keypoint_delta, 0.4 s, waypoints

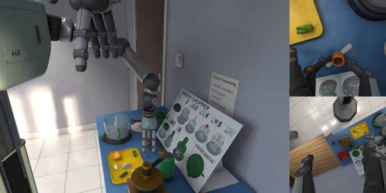R -104 56 394, 0 100 0, 10 0 100, 126, tips 0 -75 145, 23 74 147, 0 74 147, -23 74 147. L 20 550 809, 0 100 -1, 4 1 100, 30, tips 0 26 145, 23 -100 131, 0 -22 146, -23 -100 131. Base. Camera 1436, 0 35 94, 100 1 0

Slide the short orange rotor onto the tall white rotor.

R500500500 L500480500499500485500500517t500496499i500504503m500506499r500504504 B500500500
